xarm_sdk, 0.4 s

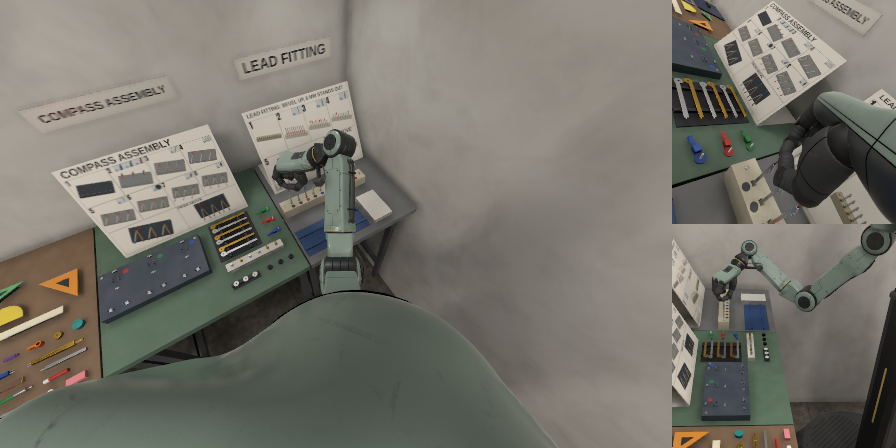R 601 313 917, -2 23 -97, 7 97 22, 0, tips 22 50 127, 25 62 130, 8 54 76, -13 52 68. Base. Head 14 56. Camera 99 18 1532, 54 14 -83, 25 -97 0
arm.set_servo_cartesian([601.5, 313.3, 917.2, 167.1, -2.0, 176.2])
arm.set_gripper_position(0)
arm.move_thumb(21.8, 50.1, 127.4)
arm.move_index(25.4, 61.7, 129.8)
arm.move_middle(8.4, 54.1, 75.9)
arm.move_ring(-13.3, 51.8, 67.7)
base.move(0.0, 0.0, 0.0)
head.move(14.3, 56.2)

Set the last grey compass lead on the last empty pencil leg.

arm.set_servo_cartesian([601.9, 312.5, 913.5, 167.1, -2.0, 176.2])
arm.move_thumb(26.2, 70.7, 113.3)
arm.move_index(30.1, 41.7, 114.7)
arm.move_middle(8.4, 53.3, 76.5)
arm.move_ring(-13.3, 51.9, 67.7)
